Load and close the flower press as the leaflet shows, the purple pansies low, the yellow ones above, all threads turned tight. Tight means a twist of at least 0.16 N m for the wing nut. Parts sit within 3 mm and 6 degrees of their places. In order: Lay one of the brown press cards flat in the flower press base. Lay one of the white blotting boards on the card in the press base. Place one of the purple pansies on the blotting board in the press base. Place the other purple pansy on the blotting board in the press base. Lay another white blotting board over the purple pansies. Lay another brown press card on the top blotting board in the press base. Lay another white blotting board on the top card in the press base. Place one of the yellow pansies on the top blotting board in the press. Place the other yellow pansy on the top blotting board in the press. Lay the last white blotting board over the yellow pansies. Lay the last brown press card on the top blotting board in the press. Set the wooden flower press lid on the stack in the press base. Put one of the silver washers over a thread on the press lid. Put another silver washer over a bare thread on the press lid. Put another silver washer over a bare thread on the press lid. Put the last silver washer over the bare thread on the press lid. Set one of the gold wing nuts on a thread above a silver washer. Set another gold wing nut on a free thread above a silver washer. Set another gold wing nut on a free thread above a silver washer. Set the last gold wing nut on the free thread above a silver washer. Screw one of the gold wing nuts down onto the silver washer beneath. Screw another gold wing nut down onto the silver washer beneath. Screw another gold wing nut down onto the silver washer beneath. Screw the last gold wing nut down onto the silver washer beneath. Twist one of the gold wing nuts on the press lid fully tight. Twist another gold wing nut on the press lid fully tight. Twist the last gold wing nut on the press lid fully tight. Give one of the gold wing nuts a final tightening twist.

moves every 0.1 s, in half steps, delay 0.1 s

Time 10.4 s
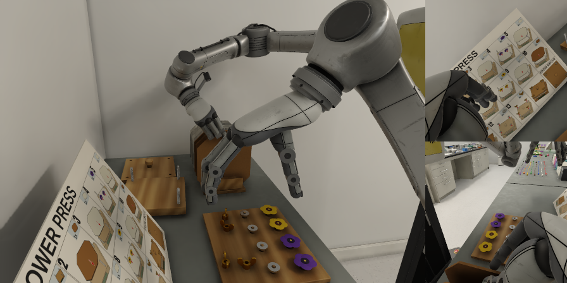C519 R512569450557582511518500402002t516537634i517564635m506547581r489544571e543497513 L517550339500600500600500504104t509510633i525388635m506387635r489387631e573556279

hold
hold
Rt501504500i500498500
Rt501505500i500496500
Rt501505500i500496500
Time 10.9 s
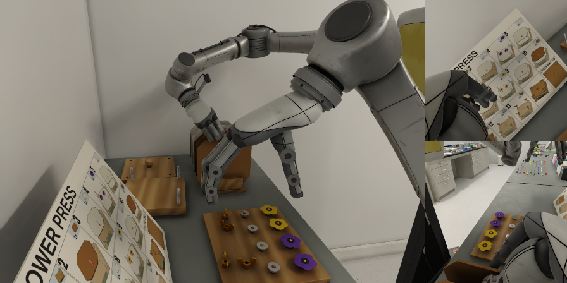C519 R512569450556582511518500402000t517540634i517562635m506547581r489544571e543497513 L517550339500600500600500504104t509510633i525388635m506387635r489387631e573556279

Rt501504500i501496500
Rt501504500i501496500
Rt500503499i500497499
Rt501510496i501490496m500500497r500500498
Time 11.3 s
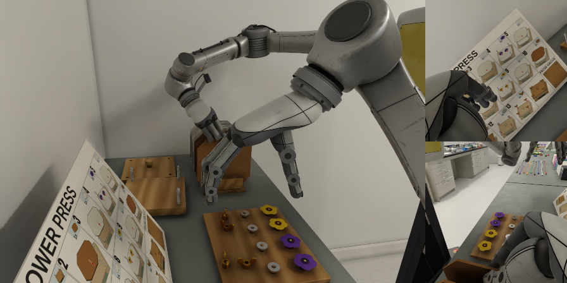C519 R512569450556582511518500402000t517542635i518560636m506547580r489544571e543497513 L517550339500600500600500504104t509510633i525388635m506387635r489387631e573556279

Rt502517493i503483493r500500497
R502488500t502519492i504482492m500500496r500500497
R502472500t502519493i503481492m500500497r500500497
R502448500t502518493m501500497r500500497
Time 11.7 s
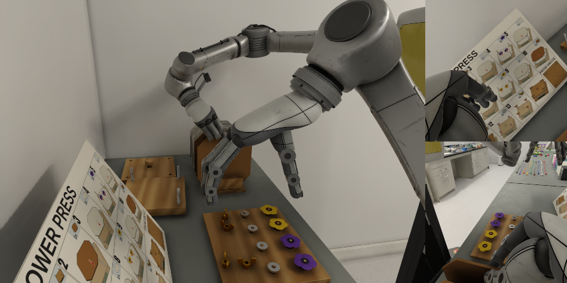C519 R511566450556582511518500402000t517544634i521558635m506547576r489544568e543496514 L517550339500600500600500504104t509510633i525388635m506387635r489387631e573556279

R498426498t502518493m501500497r500500497e502468500
R486410497t502519492i503482492m500500497r500500497e495460490
R465402492t502519492m500500497r500501497e484460473
R453398487t502519492m500500497r500501497e475464460
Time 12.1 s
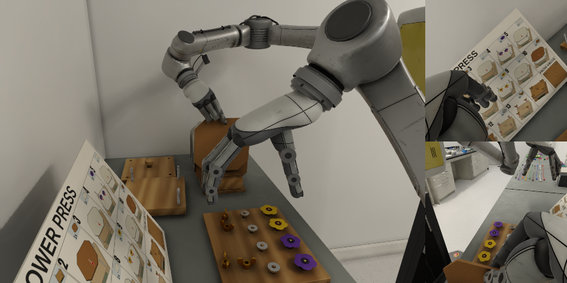C519 R508549450556582510518500402000t517544634i518558635m507547572r489544563e543487513 L517550339500600500600500504104t509510633i525388635m506387635r489387631e574555279

R451398485500498500500t502518493m500500497e473464452
R458400473504494506500t502518493m500500497r500501498e472460446
R473408452509486511500t502518492m500501498e469456436
R491428436513480517500t502518492m500501498r500502499e473456436
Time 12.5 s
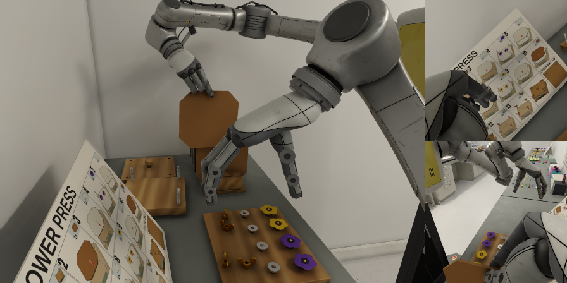C519 R498529444552584515523503403000t517544634i518558635m507548569r489545561e538478503 L517550339500600500600500504104t509510633i525388635m506387635r489387631e573555279

R511456427518476521500t502518492e480460441
R523480426518474523500t502519493e482466445
R527492428518472525500t502519493
R523496432518472525500t502519493
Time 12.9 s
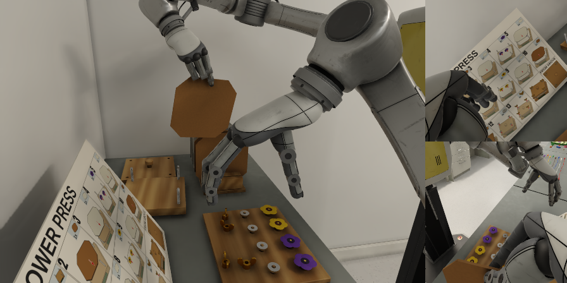C519 R500523429534588535539521410000t517544634i518558635m507549568r489547560e535470492 L517550339500600500600500504104t509510633i525388635m506387635r489387631e573555279

R517496433516474525500t502519492
R502500444516474525500t502519492
R483510459518474523500t502519492
R473526480518472523500t502518493e486496443
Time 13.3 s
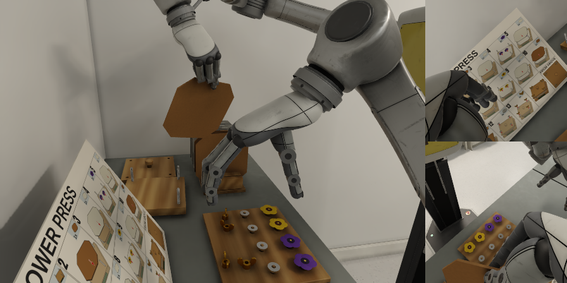C519 R499523418510586550550539423000t517544634i518558635m507549568r489547560e531466479 L517550339500600500600500504104t509510633i525388635m506387635r489387631e573555279

R474542498516472525500t502518493
R479552512516474525500t502518492
R483560519518474525500t502518492
R486564523518472525500t502519492
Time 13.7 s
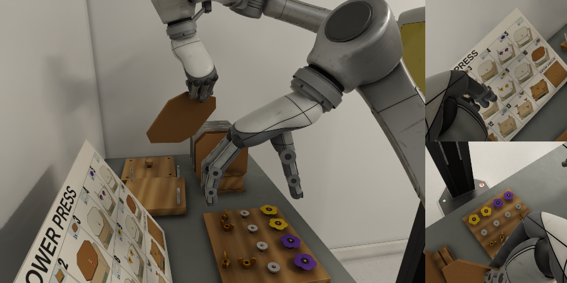C519 R493534419485578560555557439000t517544634i518558635m507549568r489547560e530468475 L517550339500600500600500504104t509510633i525388635m506387635r489387631e573555279

R486564523516472525500t502519493e494518498
R486566523516472525500t502519493
R488566525516472525500t502519493
R488566525518474525500t502519492
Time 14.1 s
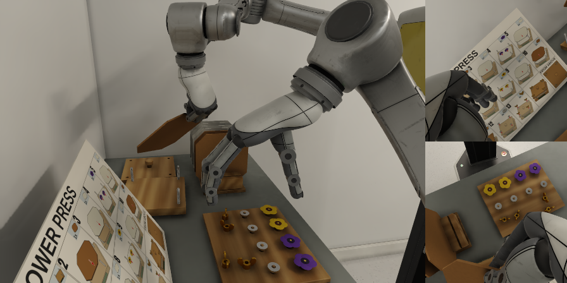C519 R488547424460565564554573459000t517544634i518558635m507549568r489547560e529472475 L517550339500600500600500504104t509510633i525388635m506387635r489387631e574555279

R488566525518474525500t502519492
R488568525516472523500t502519492
R486568527516472523500t502518493
R486568529518472525500t502518493e494536498
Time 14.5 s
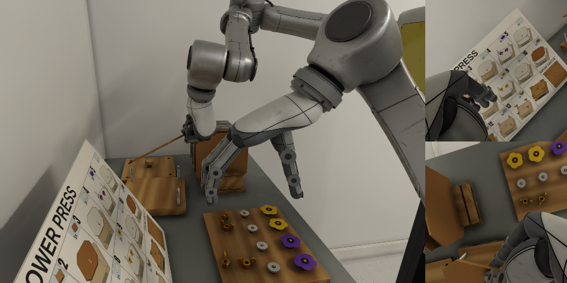C519 R484561429438549561546586479000t517544634i518558635m507549568r489547560e527479475 L517550339500600500600500504104t509510633i525388635m506387635r489387631e573555279

R486568529518474525500t502518493
R488566527516474523500t502518492
R488562525514476521500t502518492
R490550523511480517500t502519492
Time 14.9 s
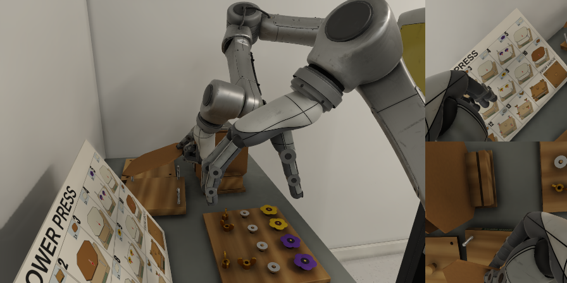C519 R479574434420530553534594497000t517544634i518558635m507549568r489547560e526488475 L517550339500600500600500504104t509510633i525388635m506387635r489387631e573556279

R493534517509486513500t502519493
R497520510505492508500t502518493
Rt502519493
Rt502519493
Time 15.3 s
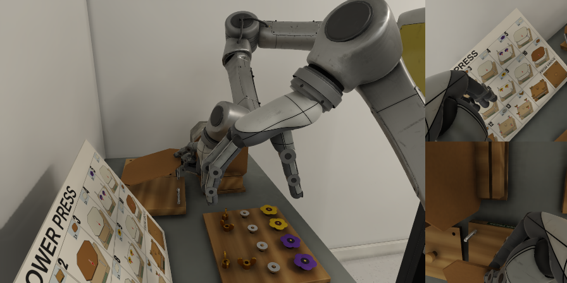C519 R478579436415523548528596503000t517543634i518558635m507549568r489547560e526492475 L517550339500600500600500504104t509510633i525388635m506387635r489387631e573556279

Rt502519493
Rt502519492
Rt502519492
Rt502519492
R500498504t502518493
